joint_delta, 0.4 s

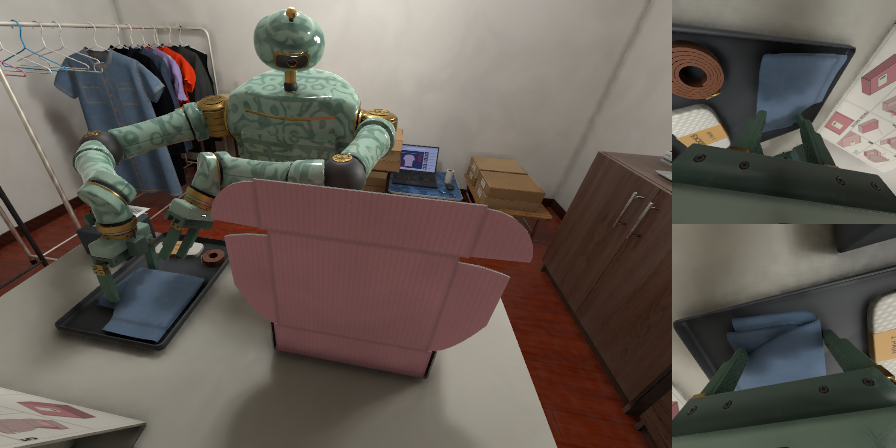R joints 94 48 -80 100 109 -105 -5, 577 -246 774, 11 0 -99, -99 0 -11, 106. L joints 105 -3 -94 96 75 -86 35, 535 -159 834, 53 -33 -78, 83 1 56, 48. Torso joints 157. Base. Camera 991 282 1266, -83 -14 -54, -19 98 4

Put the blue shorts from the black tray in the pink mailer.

R536440471371642411480496 L500499501497501501497500 B500500500
